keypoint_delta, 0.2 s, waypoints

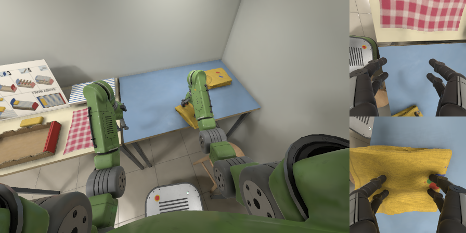R 109 666 504, 0 100 1, -65 -1 76, 90, tips 19 -53 146, 18 53 146, -18 54 147, -18 -53 146. L -282 574 367, -5 98 20, -24 -20 95, 90, tips 18 53 146, 18 -53 147, -18 -53 147, -18 53 147. Base. Head -8 56. Camera 1470, 0 83 56, 100 0 0

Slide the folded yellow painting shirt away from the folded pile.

R482502485482500481515500515t499498500i500501500m500502500r500498500 L500500501499500503502501494t500500500i500499499m500500500r500500500 B501500500 E499500
